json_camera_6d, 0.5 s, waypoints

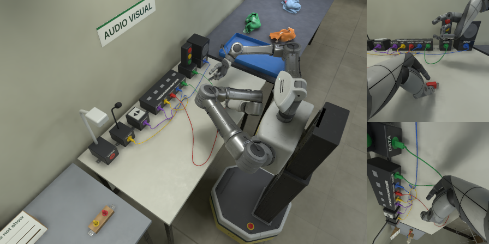R 173 -295 1547, -78 54 -32, 6 57 82, 22, tips 14 24 134, 16 78 135, 7 47 80, -11 44 71. L 309 -120 1578, -1 1 100, 95 30 1, 10, tips 16 -32 134, 17 -70 135, 7 -47 80, -11 -43 71. Base. Camera 1206, 0 -61 -79
{"right": {"position": [0.173, -0.295, 1.547], "rotation": [-0.625, -0.615, 0.481, 0.064, 0.574, 0.817], "gripper": 0.022, "thumb": [0.014, 0.024, 0.134], "index": [0.016, 0.078, 0.135], "middle": [0.007, 0.047, 0.080], "ring": [-0.011, 0.044, 0.071]}, "left": {"position": [0.309, -0.120, 1.578], "rotation": [0.297, -0.955, 0.012, 0.955, 0.297, 0.009], "gripper": 0.010, "thumb": [0.016, -0.032, 0.134], "index": [0.017, -0.070, 0.135], "middle": [0.007, -0.047, 0.080], "ring": [-0.011, -0.043, 0.071]}, "base": [0.000, 0.000, 0.000]}

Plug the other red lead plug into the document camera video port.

{"right": {"position": [0.173, -0.296, 1.546], "rotation": [-0.624, -0.615, 0.481, 0.064, 0.574, 0.816], "gripper": 0.022, "thumb": [0.014, 0.023, 0.134], "index": [0.016, 0.078, 0.135], "middle": [0.007, 0.047, 0.080], "ring": [-0.011, 0.044, 0.072]}, "left": {"position": [0.309, -0.114, 1.586], "rotation": [0.297, -0.955, 0.010, 0.955, 0.297, 0.008], "gripper": 0.009, "thumb": [0.016, -0.032, 0.134], "index": [0.016, -0.070, 0.136], "middle": [0.007, -0.047, 0.080], "ring": [-0.011, -0.043, 0.072]}, "base": [0.000, 0.000, 0.000]}
